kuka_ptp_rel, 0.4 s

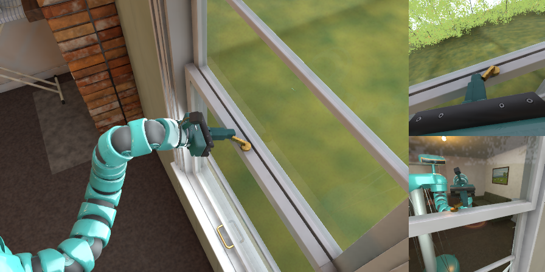R joints 89 23 -29 27 -69 -32 -13, 187 -828 1425, -16 -92 -35, -98 17 0, 0. Torso joints 769. Camera -237 -551 2115, 53 -25 -81, -44 -90 -1

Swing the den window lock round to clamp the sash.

PTP_REL {A1 -0.11, A2 0.01, A3 0.04, A4 0.51, A5 -0.22, A6 -0.32, A7 -1.79}
